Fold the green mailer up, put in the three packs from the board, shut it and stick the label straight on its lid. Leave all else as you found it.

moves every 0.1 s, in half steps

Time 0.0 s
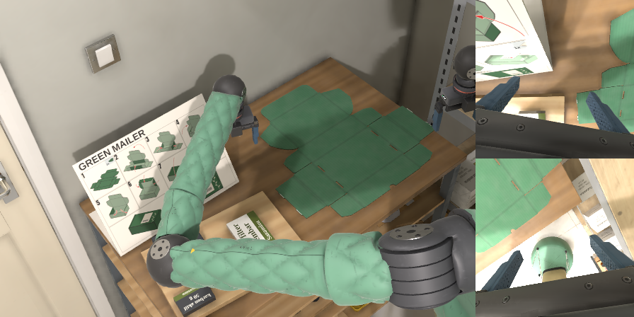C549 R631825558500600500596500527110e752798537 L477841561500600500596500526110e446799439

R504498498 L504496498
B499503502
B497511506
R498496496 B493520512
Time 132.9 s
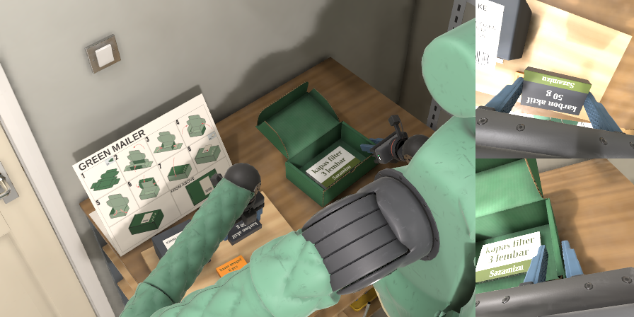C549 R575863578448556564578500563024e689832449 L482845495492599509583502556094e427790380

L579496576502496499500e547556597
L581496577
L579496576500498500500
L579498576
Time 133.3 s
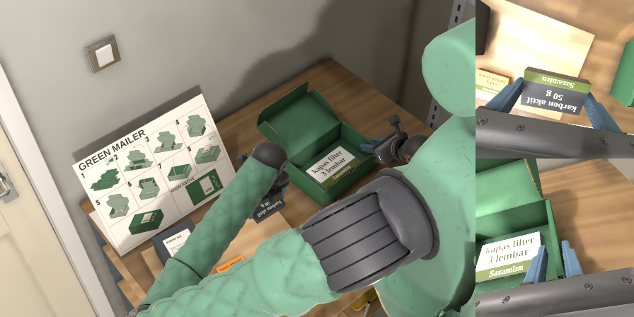C549 R575863578448556564578500563024e689832449 L499845511492599509581501558094e437801400

L576496575501496502500
L579496576502496499500e558528599
L579496576
L576498575502498499500
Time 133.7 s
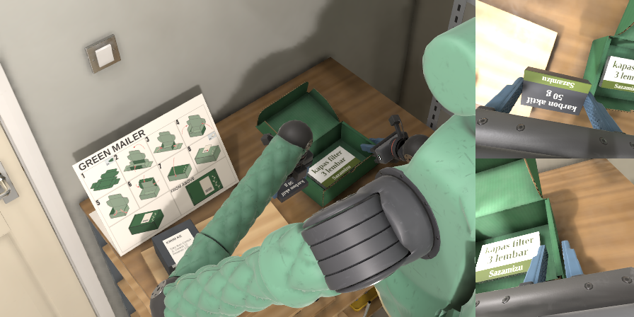C549 R575863578448556564578500563024e689832449 L515845528492599509580501560094e450808419

L573498574
L574500576500498500500
L571508578499496498500e567506588
L567516579498494496500e570502585
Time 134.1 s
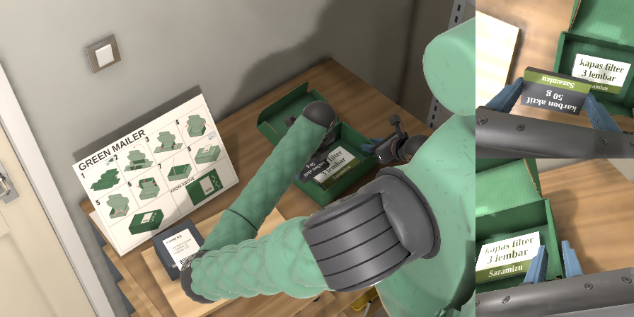C549 R575863578448556564578500563024e689832449 L531846545492599508579501562094e465811438

L564520578498494495500e572500579
L563522579498496495500
L558538570494496492500
L551558554491498489500
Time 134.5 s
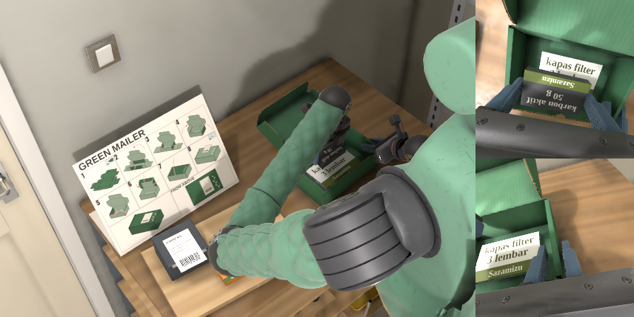C549 R575863578448556564578500563024e689832449 L545853561496600504576501565094e480811453

L531580530492498493500
L510590508
L498576496e516510497
L498542495502500499513e506502499
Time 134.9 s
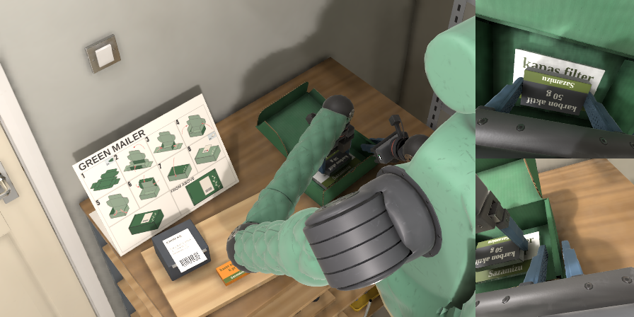C549 R575863578448556564578500563024e689832449 L549870565499600500576501565094e488814455

L497516497
L498506496
hold
hold
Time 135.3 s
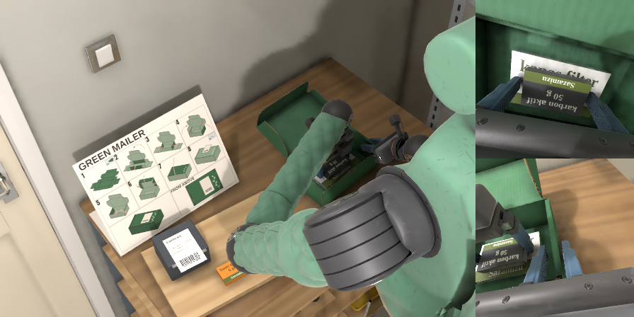C549 R575863578448556564578500563024e689831449 L549873565499600500576501565107e488814455

hold
hold
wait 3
L497496497
hold
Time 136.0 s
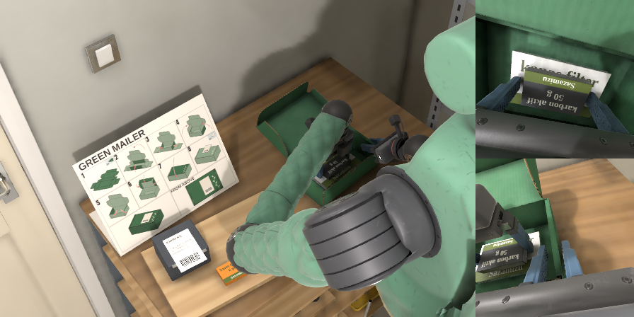C549 R575863578448556564578500563024e689831449 L549873565499600500576500565107e488814454

hold
hold
L498452496504512505500
L495408494509524509500
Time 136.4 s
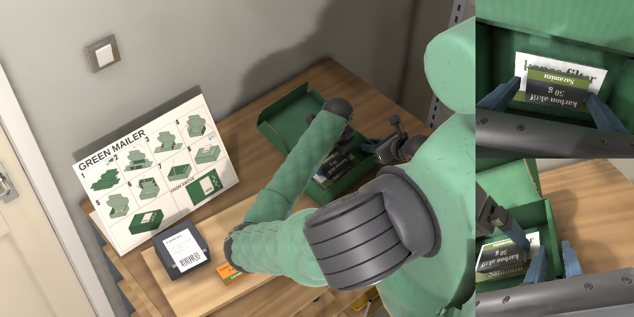C549 R575863578448556564578500563024e689832449 L549866565497600502579501561107e487813455

L491388491512528512500
L487400482509526511500e450468512
L467434456507512506500e443484482
L444476426503496501500e441504443
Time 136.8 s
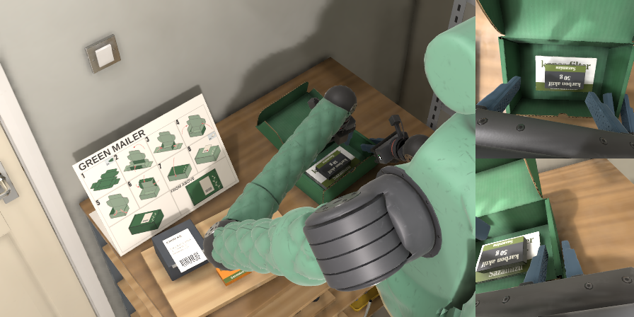C549 R575864578448556564578500563024e689832449 L543850559492599510586502550107e475808454

L433498412500488500500
L432498410500488500503
L432500410500490500500
L434500414499492498500
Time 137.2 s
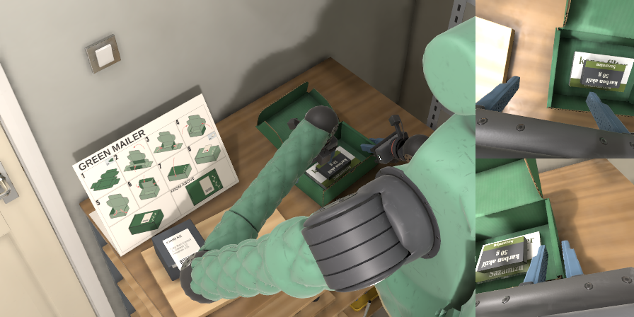C549 R575863578448556564578500563024e689832449 L529850540491599510582502557110e463811435

L431500413499498498500e438492416
L430500413500502500500e434482418
L429500412498504501500e437478415
L432500414498504501500e443476414
